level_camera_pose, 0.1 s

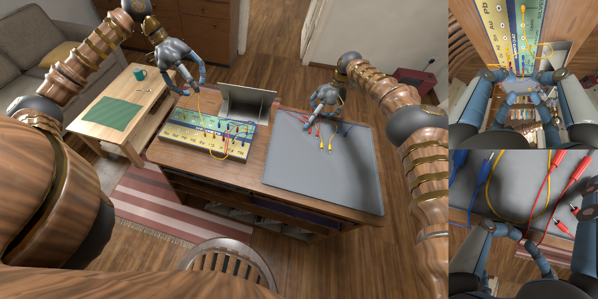R 496 711 697, 2 100 2, -71 0 71, 15, tips 0 -17 163, 144 0 160, 0 17 162, -146 0 158. L -118 472 607, 48 86 -15, -36 36 86, 49, tips 0 35 179, 34 0 179, 0 -34 179, -34 1 179. Base. Camera 723, 0 83 55, 100 0 0
R624678424502600502429500571015t500500500i500500500m500500500r500500500 L470618402548586485464536586049t500500500i500500500m500500500r500500500 B500500500

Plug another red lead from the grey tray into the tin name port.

R624680424502600502429500571015t500501499i503500497m500501500 L470618402548586485464536586050t500499500
